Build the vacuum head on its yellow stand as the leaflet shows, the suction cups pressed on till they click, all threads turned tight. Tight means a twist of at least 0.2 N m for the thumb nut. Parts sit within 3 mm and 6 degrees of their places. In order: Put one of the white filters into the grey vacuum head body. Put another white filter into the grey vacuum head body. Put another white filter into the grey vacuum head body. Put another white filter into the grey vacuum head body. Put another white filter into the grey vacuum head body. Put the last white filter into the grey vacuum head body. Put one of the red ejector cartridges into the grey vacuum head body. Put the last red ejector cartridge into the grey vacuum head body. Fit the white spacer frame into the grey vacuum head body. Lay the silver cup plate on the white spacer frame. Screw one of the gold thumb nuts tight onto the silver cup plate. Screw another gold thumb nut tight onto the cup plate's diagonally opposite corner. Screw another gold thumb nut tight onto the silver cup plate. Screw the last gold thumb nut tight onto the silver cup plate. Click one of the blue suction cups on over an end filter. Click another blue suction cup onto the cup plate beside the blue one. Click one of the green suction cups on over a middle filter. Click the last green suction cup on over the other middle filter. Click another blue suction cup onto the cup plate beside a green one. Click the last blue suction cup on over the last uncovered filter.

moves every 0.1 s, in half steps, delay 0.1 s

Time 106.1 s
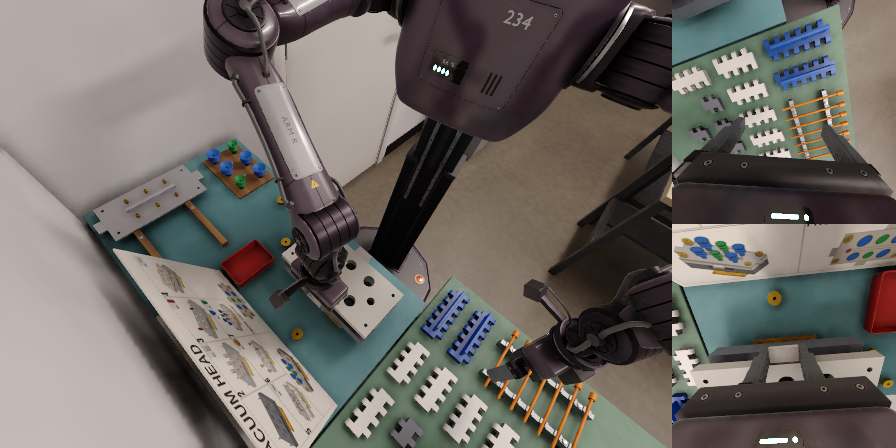C556 R506663310501600501428500570040e473554365 L597642277500600500592500540110e660540299

R499506504
R499506504
R501506504
R501506504
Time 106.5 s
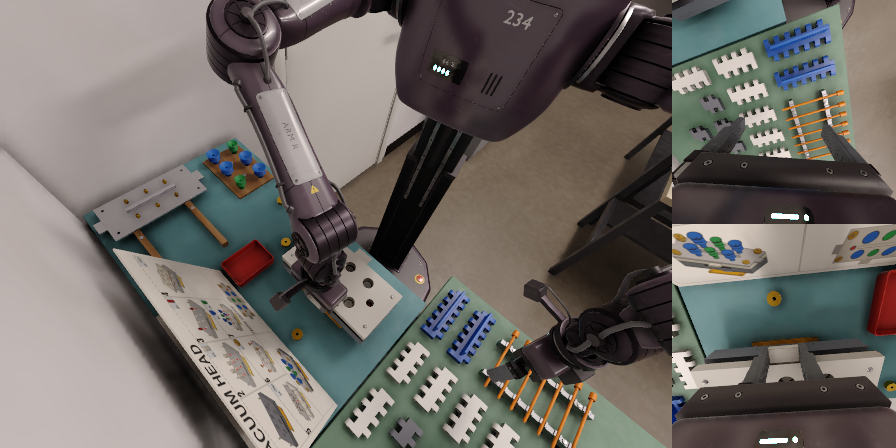C556 R506665310501600501428500570040e474556364 L597642277500600500592500540110e660540299

R499506504
R499506504
R499506504
R501504502
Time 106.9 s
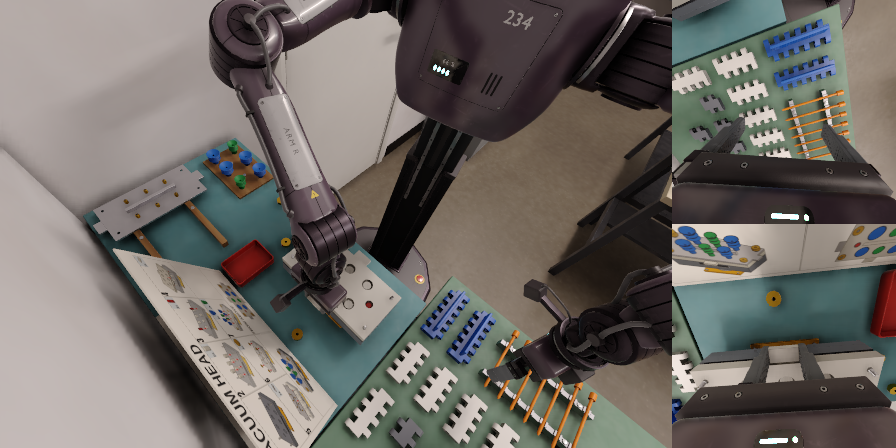C556 R506668310501600501428500570040e474557364 L597642277500600500592500540110e660540299

R499496503
hold
hold
hold
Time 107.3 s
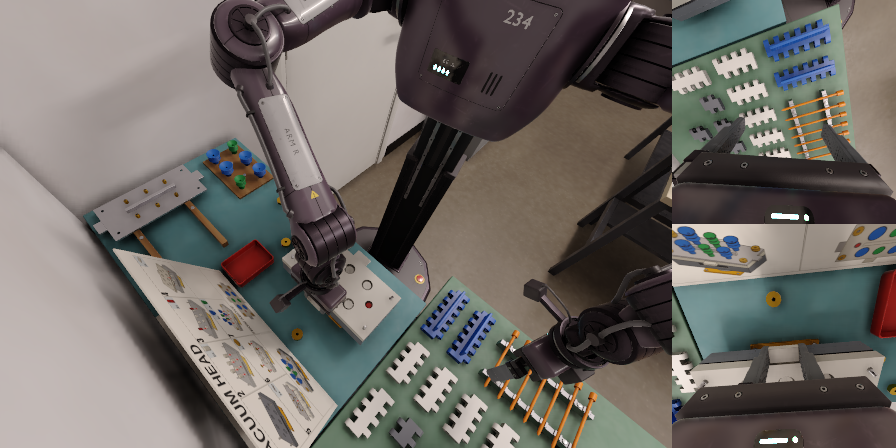C556 R506668310501600501428500570040e474557364 L597642277500600500592500540110e660540299

hold
hold
R501498504500500500510
hold
